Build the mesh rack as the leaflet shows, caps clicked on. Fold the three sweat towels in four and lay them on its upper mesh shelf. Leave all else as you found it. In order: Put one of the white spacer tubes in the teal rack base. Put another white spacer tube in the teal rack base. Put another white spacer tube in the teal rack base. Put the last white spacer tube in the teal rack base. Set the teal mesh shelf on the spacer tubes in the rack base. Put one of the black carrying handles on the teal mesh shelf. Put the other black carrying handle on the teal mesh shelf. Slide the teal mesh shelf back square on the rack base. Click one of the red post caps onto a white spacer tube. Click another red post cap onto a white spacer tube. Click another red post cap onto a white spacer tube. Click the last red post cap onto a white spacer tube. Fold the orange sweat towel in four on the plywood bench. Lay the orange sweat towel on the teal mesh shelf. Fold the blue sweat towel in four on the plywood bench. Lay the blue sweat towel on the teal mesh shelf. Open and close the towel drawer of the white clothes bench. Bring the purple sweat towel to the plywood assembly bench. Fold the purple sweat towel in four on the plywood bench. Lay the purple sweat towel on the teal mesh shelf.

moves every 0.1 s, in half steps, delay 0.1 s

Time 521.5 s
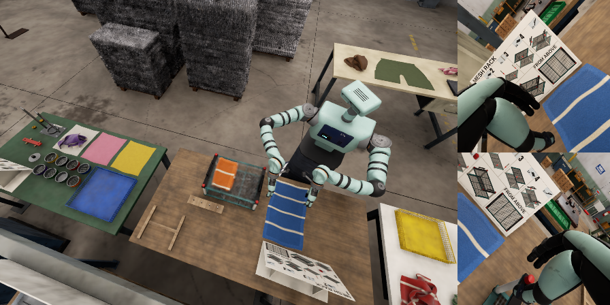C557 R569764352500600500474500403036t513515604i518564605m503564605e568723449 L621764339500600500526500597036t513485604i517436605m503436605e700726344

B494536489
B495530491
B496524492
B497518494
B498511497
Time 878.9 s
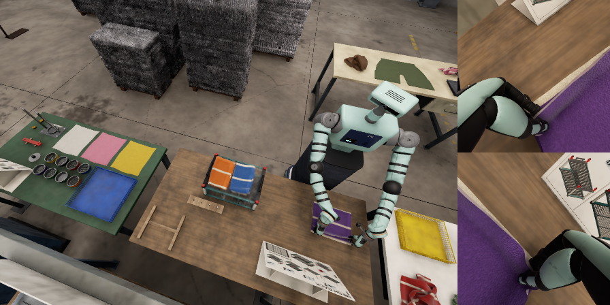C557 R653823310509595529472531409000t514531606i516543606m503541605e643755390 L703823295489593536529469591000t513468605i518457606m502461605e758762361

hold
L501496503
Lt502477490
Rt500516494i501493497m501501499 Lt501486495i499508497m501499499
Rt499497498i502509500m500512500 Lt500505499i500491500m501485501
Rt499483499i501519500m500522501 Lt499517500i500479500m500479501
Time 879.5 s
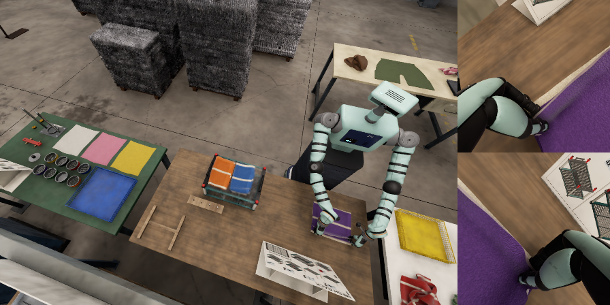C557 R653823310509595529472530409000t514531605i517545606m503543605e644755390 L703822295489593535529469591000t513468605i518456606m502460605e757762361

Rt498480499i500521499m500519500 Lt500520499i499479499m501479500
Rm500514500 Li499483499m501485500
Rt500493500 Lt500507499i500493499
Rt500498500i500502500 Lt500502500i500498500
hold
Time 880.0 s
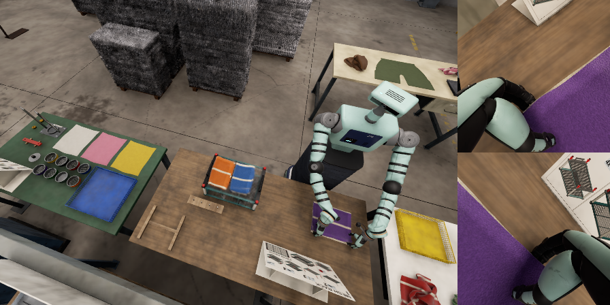C557 R653823310509595529472530409041t513513604i518566605m503565605e643755390 L703822295489593535529469591040t513487604i518434605m503435606e758762361

hold
Lm500498499
hold
hold
hold
Lm500500501
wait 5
Lm500501500
hold
hold
R496488494 L498490495
R493480486 L496482485
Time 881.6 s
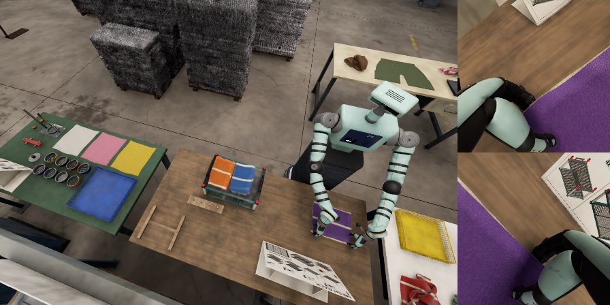C557 R653823310509595529472530409041t513513604i518566605m503566605e643755390 L703822295489593535529469591040t513487604i518434605m503435605e758762361

R495476487 L494478484498500499500m500499500
R496474489497500501500 L495474487
R496472494495500502500 L497472492496500500500
R497470497495500502500 L500470496493500501500
R499470502495500502500 L500470500492500503500
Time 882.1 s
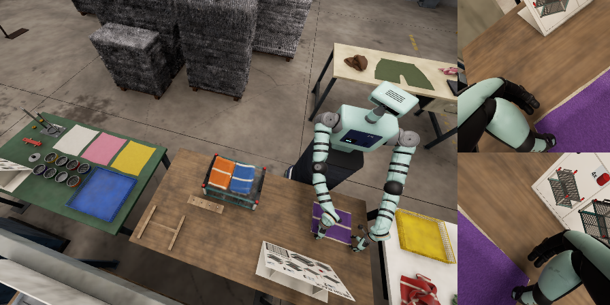C557 R651817306508596527471528408041t513513604i518566605m503566605e646750387 L702817290489594533529471591041t513487604i518434605m503434605e754757358

R502468505493500501500 L501468503494500504500
R501468507491500501500 L502470505493500501500
R501470507490500502500 L501470507492500503500
R502470510490500502500 L502468510489500504500
R502470512492500503500 L502470510490500502500
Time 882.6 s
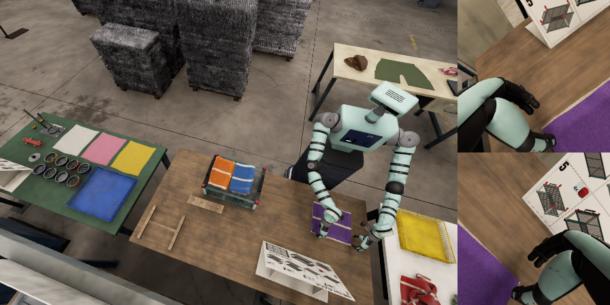C557 R651809306506598519471520407041t513513604i518566605m503566605e638753391 L702809290486596526529479593041t513487604i518434605m503434605e760761359

R501480509495500502500 L503482508495500502500
hold
hold
L499496502
hold
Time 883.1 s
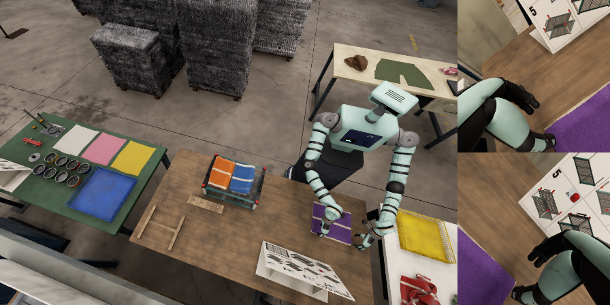C557 R651806307505599516471517406041t513513604i518566605m503566605e634755393 L702806291485596522529483594041t513487604i518434605m503434605e763763360

hold
R503494508500496500500t500495500i500505500m500505500 L498494504498504499500t500506500i500495500m500495500
R506490511497492501500 L498492506498508499500i500494500m500494500
R511486516497486501500t500496500 L495490507497514501500
R515482520498482499500 L490488509497518501500
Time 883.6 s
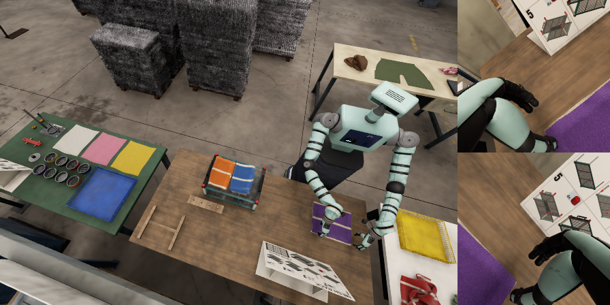C557 R652805308504599515475516405049t513509604i518570605m503570605e633756394 L701806291486597522534483593050t513492604i518429605m503429606e763763360

R517478522498480499500 L489486510496520500500
R516478524497478501500e477500512 L490486509496522500500
R518478525496478498500 L490486509497522501500
R517478522496478498500 L489484510495522502500
R517480522498478499500 L491484511495522502500
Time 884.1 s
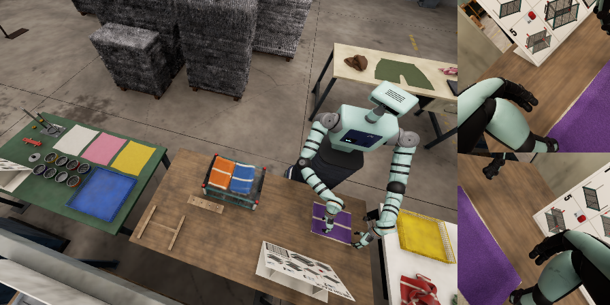C557 R657800313501599513495513401050t512508604i518571605m503571605e627757398 L698803293490597521552487585052t513493604i518428605m503428605e763762360

R518480525498480499500 L492486509496522500500
R516478524497480501500 L490486509496522500500
R517478522497478501500 L489486510497522501500
R517478522498478499500 L489486510497522501500
R517480522498478499500 L489486510495522502500
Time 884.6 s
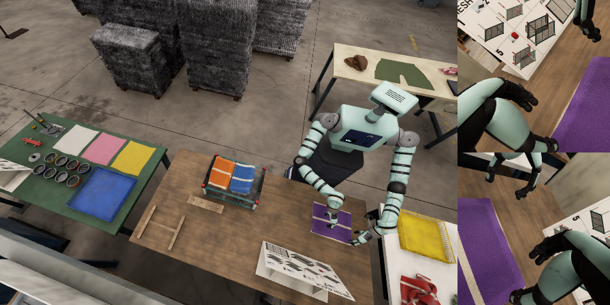C557 R661795319498599510515510402050t512508604i518571605m503571605e622758401 L695800295494598519569491572052t513493604i518428605m503428605e763761359

R518480523498478499500 L489484510495522502500
R518482523496478498500 L492484509497522501500
R519484521496478498500 L492484509497522501500
R521486518498480499500 L489486510496520500500
R521490518500480500500 L489486510496520500500
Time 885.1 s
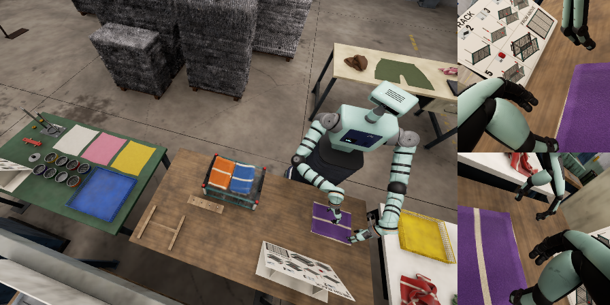C557 R666791325497600507536507407050t512508604i518571605m503571605e619758404 L692796297496599516583494556052t513493604i518428605m503428605e761759358

R521492518499478497500 L492486509496522500500
R523490518499478497500 L492486509495522502500
R523490518499478497500 L489486510497522503500
R522492516498478499500 L489484510497522501500
R522492516498478499500 L491484511496522500500
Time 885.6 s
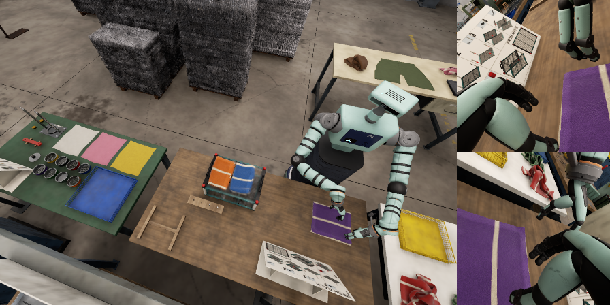C557 R672789329497600505554506416050t512508604i518571605m503571605e619758404 L689793299498599513593497537052t513493604i518428605m503428605e759757357

R523490518499478497500 L491486511496522500500
R523490518499478497500 L491486511496522500500
R521492518498478499500 L492486509496522500500
R523492518498478499500 L490486509496522500500
R523490518501480498500 L489486510497522501500
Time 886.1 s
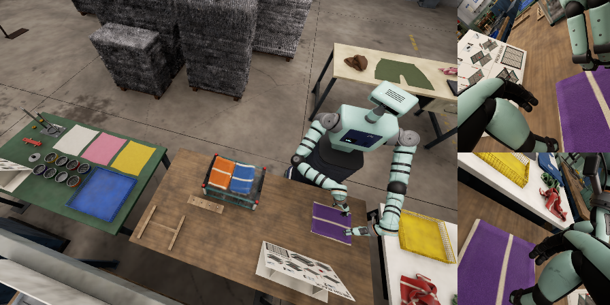C557 R678787333498600503571504430050t512508604i518571605m503571605e619758404 L687790301500600509599498517052t513493604i518428605m503428605e756754356

R522490516501480498500 L491484511497522503500
R522492516498478499500 L491486511495522502500
R523492518498478499500 L492486509496522500500
R523490518499478497500 L492484509496522500500
R521490518499478497500 L491484511496522500500
